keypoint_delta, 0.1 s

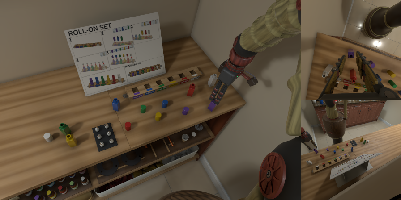R 334 690 516, 0 100 0, -70 -1 -71, 38. Base. Camera 796, 5 82 57, 100 -6 0

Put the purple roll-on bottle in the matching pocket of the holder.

R500519500 B500500500
